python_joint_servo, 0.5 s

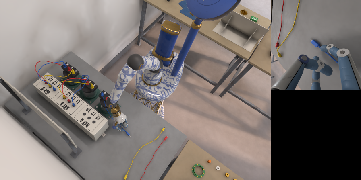R joints 21 37 1 113 54 43 47, 514 -11 52, 21 53 -82, -30 -77 -57, 33, tips 0 28 103, 20 11 147, -20 12 146. Torso joints 513. Base. Camera 963 143 1488, -47 -13 -87, -42 91 8
arm.servo_j([0.363, 0.644, 0.026, 1.966, 0.937, 0.756, 0.829])
arm.gripper.move(0.033)
arm.move_thumb(0.000, 0.028, 0.103)
arm.move_index(0.020, 0.011, 0.147)
arm.move_middle(-0.020, 0.012, 0.146)
torso.move(0.513)
base.move(0.000, 0.000, 0.000)

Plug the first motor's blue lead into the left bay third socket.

arm.servo_j([0.346, 0.678, 0.049, 1.964, 0.971, 0.711, 0.813])
arm.move_index(0.020, 0.011, 0.146)
arm.move_middle(-0.020, 0.011, 0.146)
